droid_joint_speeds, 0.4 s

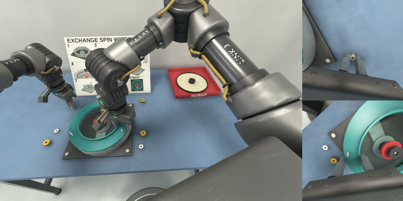R joints 109 3 -109 114 -65 10 60, 419 -26 62, 1 1 -100, 63 78 2, 45. L joints 98 5 -126 48 -67 30 -95, 675 186 14, 0 0 -100, 79 62 0, 17. Torso joints 654. Base. Camera 124 -30 528, 62 -26 -74, -39 -92 0

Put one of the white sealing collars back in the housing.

[-0.02, -0.02, -0.02, -0.03, 0.00, 0.01, -0.02, 0.68, 0.01, 0.00, 0.00, 0.01, -0.01, 0.01, 0.00, 1.00, 0.000, 0.000, 0.000, 0.000]
